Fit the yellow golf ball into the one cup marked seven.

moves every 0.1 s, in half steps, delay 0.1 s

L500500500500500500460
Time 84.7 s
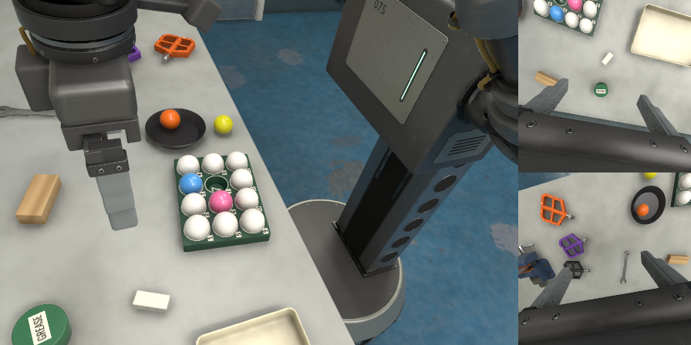C545 R443558442500600500534500406110e497494476 L473563312500600500534500406110e535504326

L504504513500504500460
L509510534500508500460e519486481
L514518559500514500460e532474477
L519524580500518500473e536470482
L522528597500520500500e528476488
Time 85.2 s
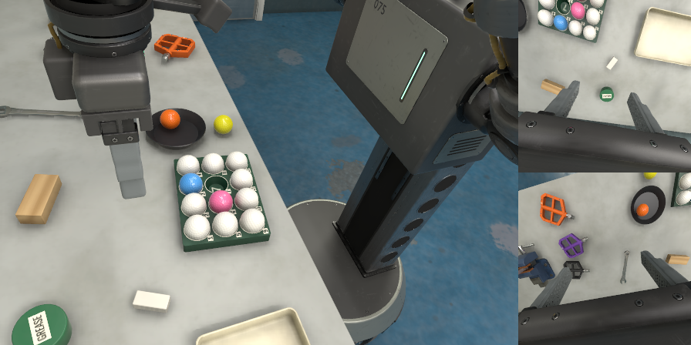C545 R443558442500600500534500406110e497494476 L475567320500600500527500404070e539502323

L522530599500520500500e515490494
L522534601502522500500e505500497
L522534597502522500500
L524534597502520500500
L524534597502520500500
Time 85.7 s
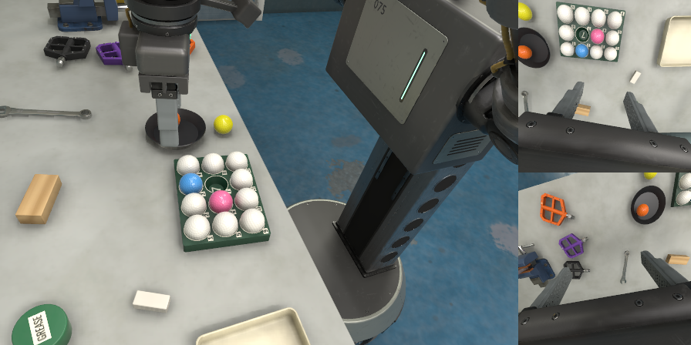C545 R443558442500600500534500406110e497495476 L481575346500600499508499400064e542499323

L522538599500522500500
L522540599500522500500
L522540597502520498500
L523540595502520498500
L523542595500522500500
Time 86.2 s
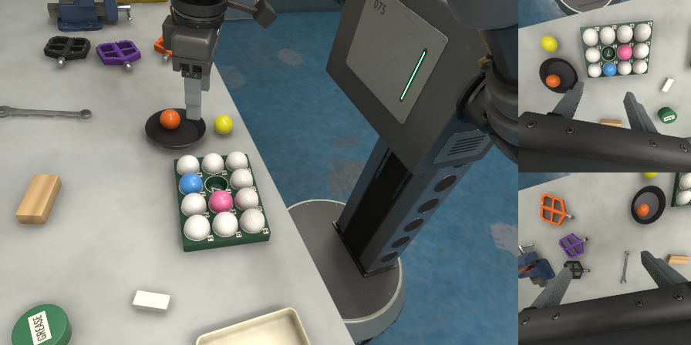C545 R443558443500600500534500406110e497494476 L488586374500600500488500401064e534504332

L521544593500522500500
L521546591502520500500
L521552591502520500500
L520556586500522500500e475528565
L520562584500522500500e476532569
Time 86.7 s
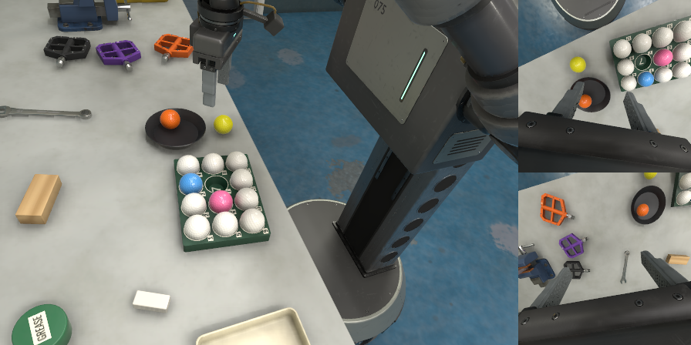C545 R443558442500600500534500406110e497494476 L493598395500600500471500404064e528509343

L516560572500520500500e478534557
L513560555502520500500e480536545
L509552534502518500500
L505544517502516500500
L501526506500510500500
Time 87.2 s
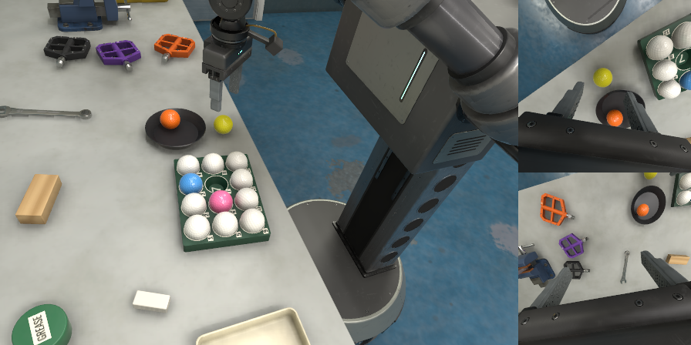C545 R443558443500600500534500406110e497495476 L496613410500600500454500411064e523518357

L502512502
hold
hold
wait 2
L500502500
L500520498
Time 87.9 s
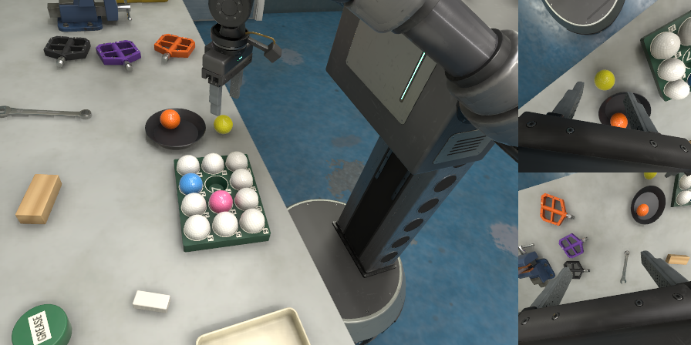C545 R443558442500600500534500406110e497494476 L496615411500600500452500413064e522520359

L500540498e483534495
L500550498e477548494
L500548500e478548496
L500540500e484538497
L500532500e488532498
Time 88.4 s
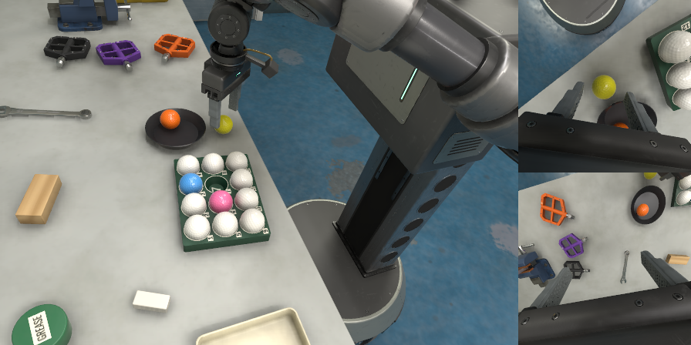C545 R443558442500600500534500406110e497494476 L496624410501600500452500412064e518528358

L500520500e490526496
L500512500e493520495
L500506500e495512495
hold
hold
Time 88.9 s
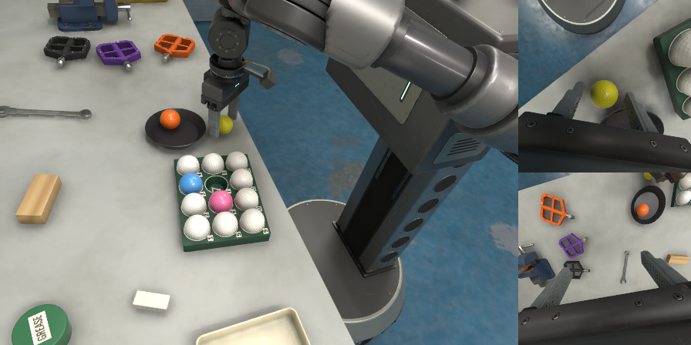C545 R443558442500600500534500406110e497494476 L496630410500600500452500413064e515535357

L500498500500502500464
hold
L500500500
hold
hold
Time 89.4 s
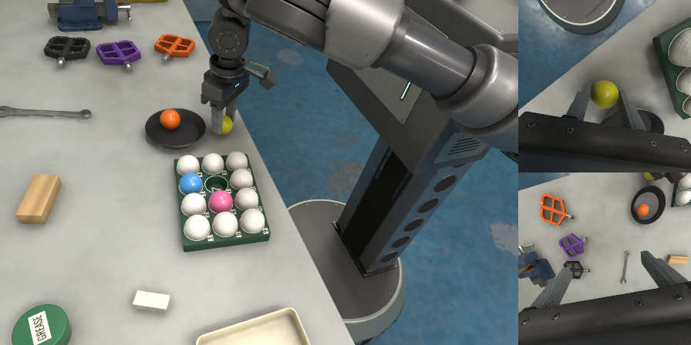C545 R443558443500600500534500406110e497494476 L496630410500600500451500413041e515535357

hold
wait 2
L500482498
L501462496
L500444486
L501436470
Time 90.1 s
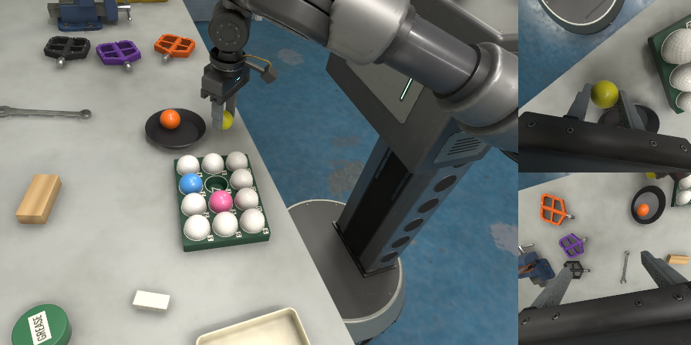C545 R443558443500600500534500406110e497494476 L496625410500600500451500413040e516532356

L499440443
L499454421e520460426
L500468405500502500500e520468414
L500482401500504500500e521480412
L501492399500504500500e521490412
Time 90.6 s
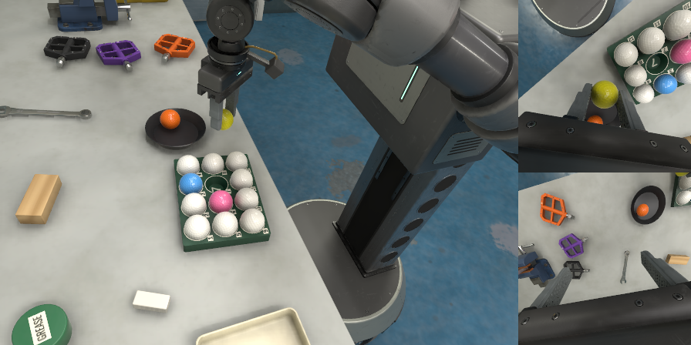C545 R443558442500600500534500406110e497494476 L496612392500600500450500413040e520522341

L501500399e522496416
L498504413500502500500
L500510429500504500500
L500512451
L501514470498502500500
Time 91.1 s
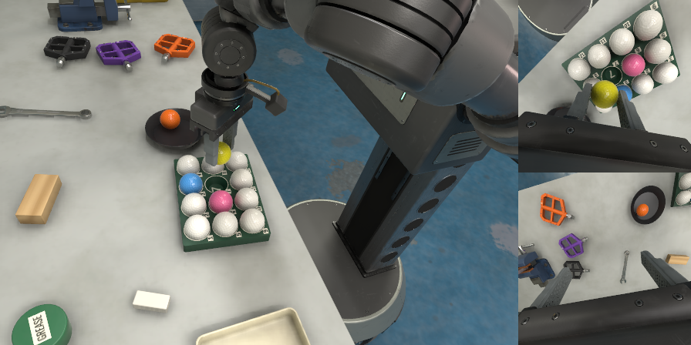C545 R443558442500600500534500406110e497494476 L496613369500600501447500415040e526522320

L500510486
hold
hold
hold
L500514500
L500528500
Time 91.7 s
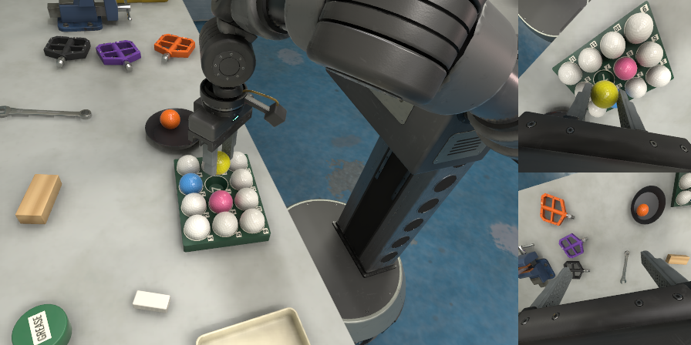C545 R443558443500600500534500406110e497494476 L496615366500600500447500415040e526523317

L500538500
L500540500
L500536500
L500530500e491516503
L500524500
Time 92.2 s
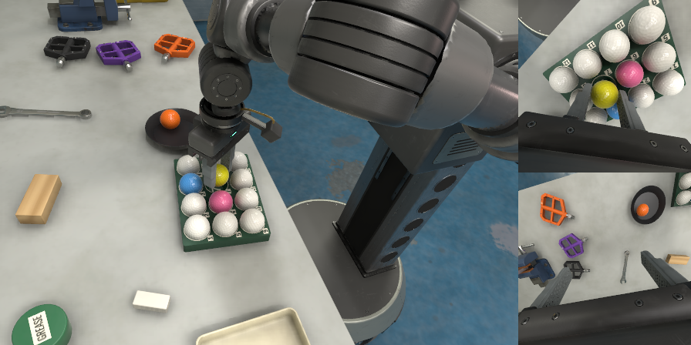C545 R443558442500600500534500406110e497494476 L496624366500600500447500415040e523529317

L500518500
L500512500
L500508500
hold
hold
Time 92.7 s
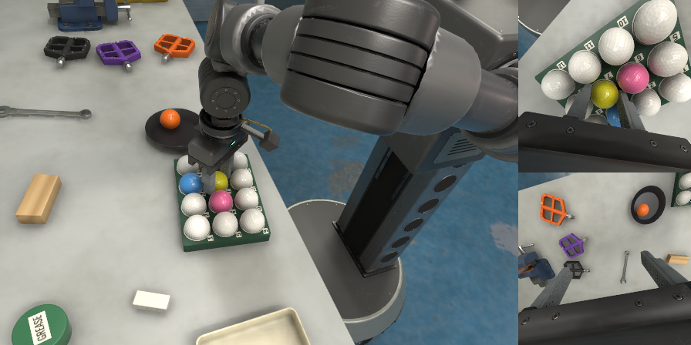C545 R443558443500600500534500406110e497494476 L496628366500600500447500415040e522532317

hold
L500502500500500500514
L500502500500500500513
hold
hold
L500498500
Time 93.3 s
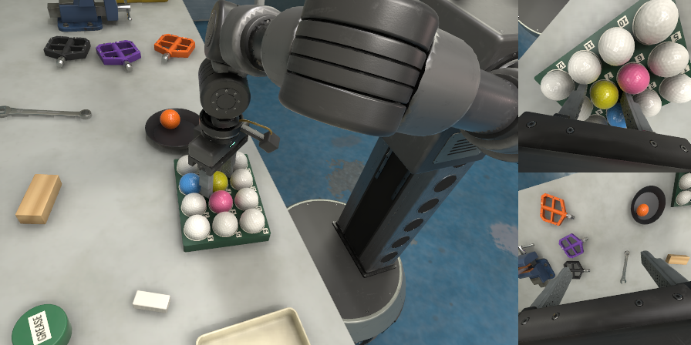C545 R443558442500600500534500406110e497494476 L496629366500600500447500415053e522532317

L502486500
L502474500
L500458500
L500446500
L500428498
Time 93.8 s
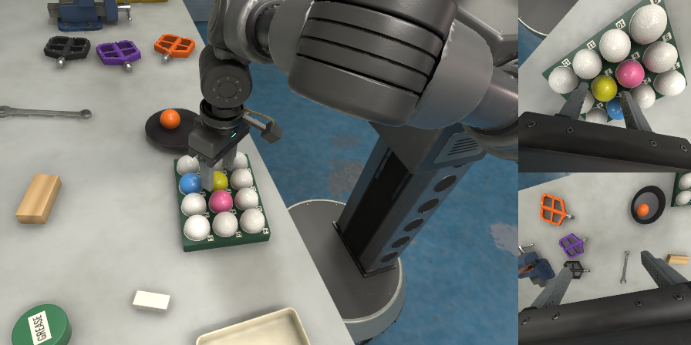C545 R443558442500600500534500406110e497494476 L496620367500600500447500415053e524527317

L500418498500500500527e530442503
L500418500
L502428502
L500444500
L498458500
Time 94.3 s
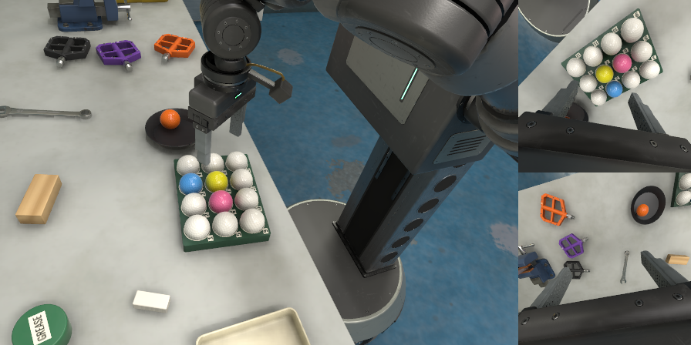C545 R443558443500600500534500406110e497495476 L496603366499600500447500415080e530516317

L500478500
hold
hold
L500500500
hold
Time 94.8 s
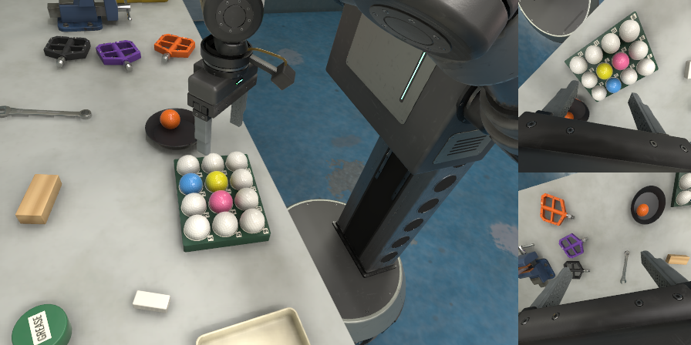C545 R443558443500600500534500406110e497494476 L496599366500600500447500415080e532513318

hold
hold
hold
hold
hold
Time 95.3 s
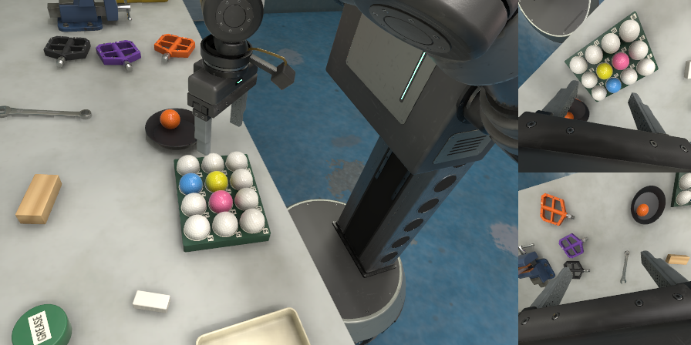C545 R443558443500600500534500406110e497494476 L496599366500600500447500415080e532513318

done
